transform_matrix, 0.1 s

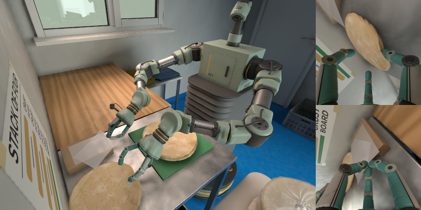R 733 -97 38, 87 18 -47, -46 -9 -88, 3, tips 0 -10 146, 9 5 146, -8 5 146. L 755 136 63, 79 -3 -61, -61 4 -79, 74, tips 0 47 147, 38 -22 147, -38 -22 146. Base. Camera 903 467 583, -52 -65 -55, -79 61 3
right matrix: 0.198 -0.459 0.866 0.733 -0.980 -0.091 0.176 -0.097 -0.002 -0.884 -0.468 0.038; gripper: 0.003; thumb: 0.000 -0.010 0.146; index: 0.009 0.005 0.146; middle: -0.008 0.005 0.146
left matrix: -0.048 -0.611 0.790 0.755 -0.999 0.036 -0.034 0.136 -0.008 -0.791 -0.612 0.063; gripper: 0.074; thumb: 0.000 0.047 0.147; index: 0.038 -0.022 0.147; middle: -0.038 -0.022 0.146
base: 0.000 0.000 0.000

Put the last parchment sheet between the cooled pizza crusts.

right matrix: 0.198 -0.459 0.866 0.731 -0.980 -0.091 0.176 -0.097 -0.002 -0.884 -0.468 0.044; gripper: 0.000; thumb: 0.000 -0.007 0.145; index: 0.005 0.003 0.143; middle: -0.004 0.003 0.143
left matrix: -0.047 -0.439 0.897 0.755 -0.999 0.026 -0.039 0.136 -0.007 -0.898 -0.439 0.076; gripper: 0.056; thumb: 0.000 0.037 0.146; index: 0.038 -0.021 0.146
